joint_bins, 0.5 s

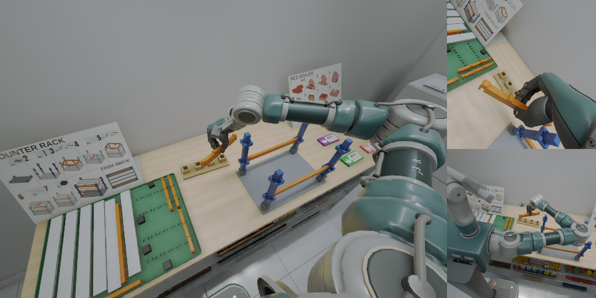R joints 84 71 -87 120 71 -60 32, 492 -208 1153, -9 -2 -100, 93 37 -9, 7, tips 15 36 124, 24 58 125, 7 58 125, -10 42 56, -22 42 51. Torso joints 883. Base. Head -26 48. Camera 124 -40 1603, 60 -29 -75, -44 -90 0

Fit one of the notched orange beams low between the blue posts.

129 148 137 117 115 109 171 0 128 128 128 128 128 128 128 127 127 128 128 128 128 128 128 128 128 128 128 128 128
